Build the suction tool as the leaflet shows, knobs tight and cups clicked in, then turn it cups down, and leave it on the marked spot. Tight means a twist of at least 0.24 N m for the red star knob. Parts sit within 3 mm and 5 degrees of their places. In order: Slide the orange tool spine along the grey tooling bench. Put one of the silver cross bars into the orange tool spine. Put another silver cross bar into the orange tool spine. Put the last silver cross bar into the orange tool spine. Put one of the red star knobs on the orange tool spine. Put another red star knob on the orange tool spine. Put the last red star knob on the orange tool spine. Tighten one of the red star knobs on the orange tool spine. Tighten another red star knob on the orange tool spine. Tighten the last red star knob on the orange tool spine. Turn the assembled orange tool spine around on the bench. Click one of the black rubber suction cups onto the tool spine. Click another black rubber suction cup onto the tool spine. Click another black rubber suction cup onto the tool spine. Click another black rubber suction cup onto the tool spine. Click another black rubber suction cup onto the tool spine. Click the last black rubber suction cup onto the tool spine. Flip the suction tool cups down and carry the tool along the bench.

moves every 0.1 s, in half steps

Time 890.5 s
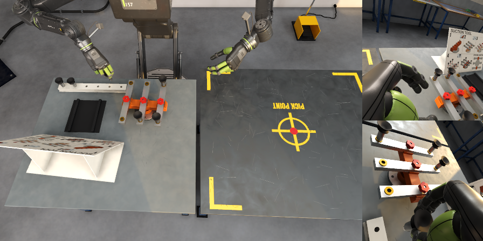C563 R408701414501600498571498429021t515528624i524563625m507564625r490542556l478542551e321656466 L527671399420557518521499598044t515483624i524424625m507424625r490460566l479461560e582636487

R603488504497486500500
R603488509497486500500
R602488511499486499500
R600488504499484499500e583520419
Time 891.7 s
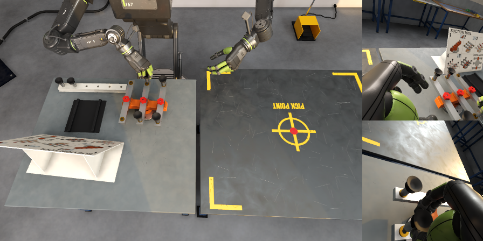C563 R454704414502600496584496446021t516528624i524563625m506564624r490543556l478542551e356671433 L527671399420557518521499598044t515483624i524424625m507424625r490460566l479461560e582636487

hold
hold
hold
R496498501
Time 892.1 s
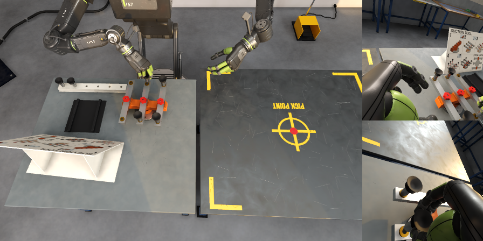C563 R454704414502600496584496446021t516528624i524563625m506564624r490543556l478542551e356671433 L527671399420557518521499598044t515483624i524424625m507424625r490460566l479461560e582636487

R494498503
hold
Rt501517496i498489497
hold
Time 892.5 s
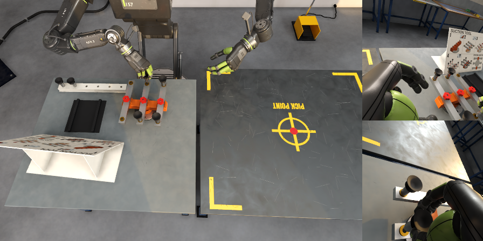C563 R453704414502600496584496446021t516528624i524563625m506564624r490543556l478542551e356671433 L527671399420557518521499598044t515483624i524424625m507424625r490460566l479461560e582636487

hold
R496498501500500497500
R492502500
R492504500500500497500
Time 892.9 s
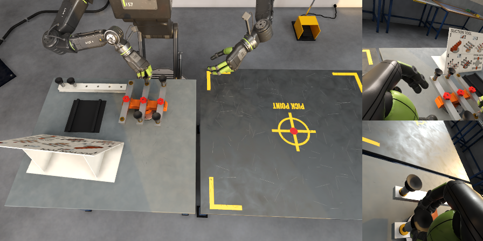C563 R453705413504600496584495446021t516528624i524563625m506564624r490543556l478542551e354671434 L527671399420557518521499598044t515483624i524424625m507424625r490460566l479461560e582636487

R496506499
R500506497
R500506497
R499506499
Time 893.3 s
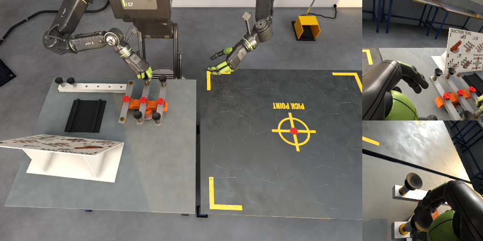C563 R453706413504600496584494446021t516528624i524563625m506564624r490543556l478542551e354672435 L527671399420557518521499598044t515483624i524424625m507424625r490460566l479461560e582636487

R497508500
R497512503
R497514503
R499512499
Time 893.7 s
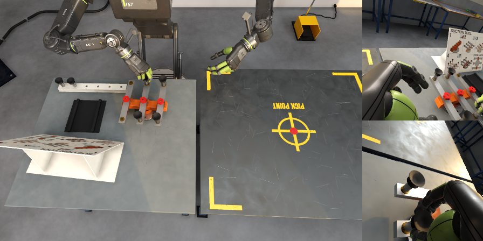C563 R453708413504600496584495446021t516528624i524563625m506564624r490543556l478542551e354673435 L527671399420557518521499598044t515483624i524424625m507424625r490460566l479461560e582636487

R497508500
R499508501
R499510501500500500500
R497510500
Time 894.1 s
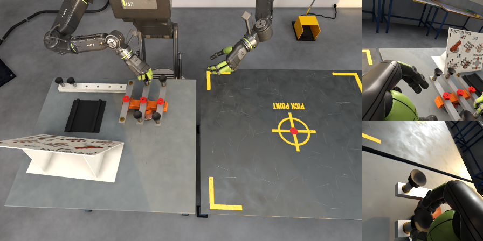C563 R453709413504600496584494447021t516528624i524563625m506563624r490543556l478542551e354674436 L527670399420557518521499598044t515483624i524424625m507424625r490460566l479461560e582636487

hold
R499498499
hold
hold
R497500500
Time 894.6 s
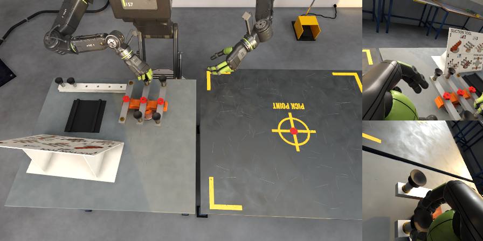C563 R453709413504600496584495447021t516528624i524562625m506563624r490543556l478542551e354674436 L527671399420557518521499598044t515483624i524424625m507424625r490460566l479461560e582636487

Rt501518494i499491497m500493497
hold
R499498501
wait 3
Rt500511498i499495499m500496499
Rt500502500i500499500m500499500
Rt500498500i500502500m500502500
Rt500497500i500504500m500504500
Rt500493500i500511500m500509500r500499501l500499501
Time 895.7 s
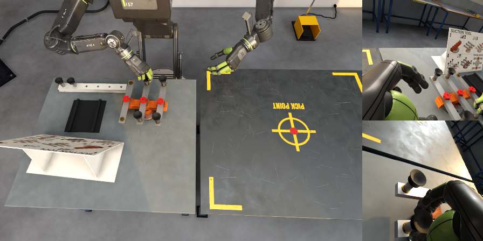C563 R453709413504600496584495446026t516525624i525565625m506566624r490543556l478542551e354674436 L527671399420557518521499598044t515483624i524424625m507424625r490460566l479461560e582636487

Rt500483500i500520500m500517500r500497503
Rt500486500i499515500r500498506l501498505
Rt499492500i499508500m500509501l501499504
Rt499499500r500500503l501498504
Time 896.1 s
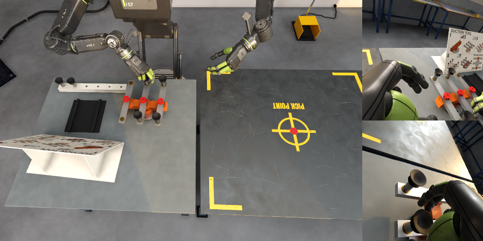C563 R453709413504600496584494446057t515510624i524582625m506582625r490540561l479540555e354674436 L527671399420557518521499598044t515483624i524424625m507424625r490460566l479461560e582636487

Rr500500502l500500504
Rr500500502l500500504
Rr500500502
R499490501r500500502
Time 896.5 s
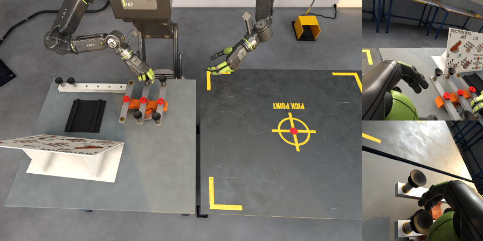C563 R453709413504600496584495446057t515511624i524583626m506583626r490540564l478539559e354674436 L527671399420557518521499598044t515483624i524424625m507424625r490460566l479461560e582636487

R497470500r500500502
R487448501503502500500r500500502
R458438506507508501500
R428440507513516504500i500499500m500499500
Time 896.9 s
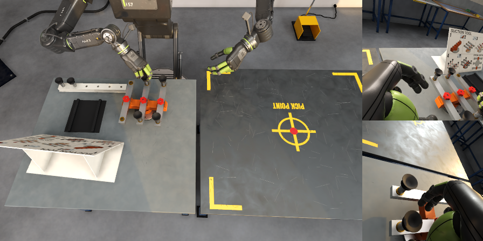C563 R449700413503600499583496444057t515511624i524583626m506583626r490540566l478539560e351668435 L528671399420557518521499598044t515483624i524424625m507424625r490460566l479461560e582636487

R405452508518520504500
R395462509521522504500
R391466510521522504500
R390470509520522506500t500501500
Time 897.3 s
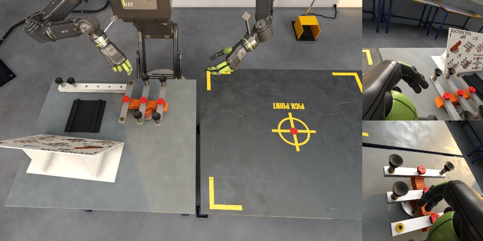C563 R427691415501599512573508432056t515511624i524582626m506582626r490540566l478539560e336660444 L527671399420557518521499598044t515483624i524424625m507424625r490460566l479461560e582636487

R390474509520522506500
R388480510517522506500
R385490510513520504500
R387500512508516503500
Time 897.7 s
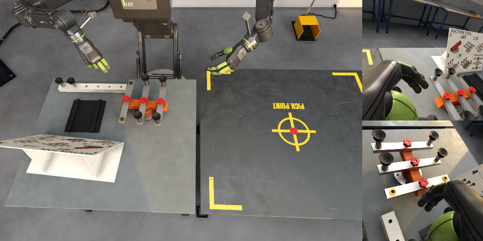C563 R403687417500597524561519423055t515512624i524582626m506582626r490540566l478539560e323652462 L527671399420557518521499598044t515483624i524424625m507424625r490460566l479461560e582636487

R387512512503514503500
R390526512497510503500
R397540513492506503500
R400550513487504501500
